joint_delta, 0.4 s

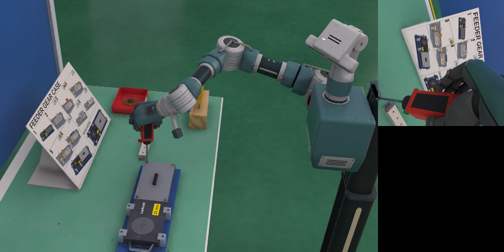R joints 102 15 -96 85 -127 90 -135, 645 -10 227, 13 -54 -83, 97 23 0, 37, tips 15 16 125, 21 67 126, 4 68 125, -12 70 121, -27 69 109. Torso joints 690. Base. Camera 400 1291 1236, 6 -79 -60, -99 -10 3

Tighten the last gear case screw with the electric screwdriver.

R496502497501499497502485t503535491i499482494m500490496r500498500l501498500 B500500500
